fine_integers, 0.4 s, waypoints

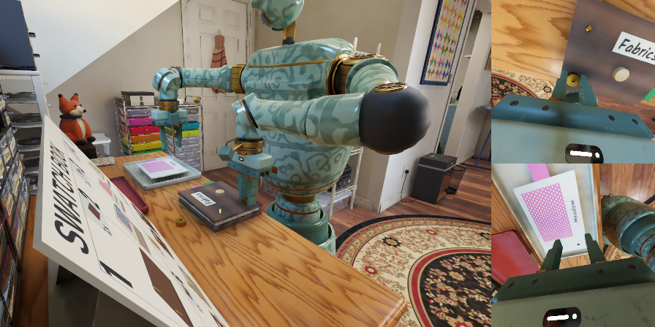R 402 -257 110, 0 1 -100, -100 0 0, 44. L 367 133 47, 2 0 -100, 6 -100 0, 22. Base. Camera 714 567 317, -59 -75 -31, -79 61 2
40163,-25746,10989,-22177,22223,128,4360,36666,13310,4701,-31398,-912,-248,2232,0,0,0

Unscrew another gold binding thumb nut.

40148,-25747,10954,-22178,22226,132,4360,36767,13319,4707,-28519,13115,-193,3745,-2,1,2
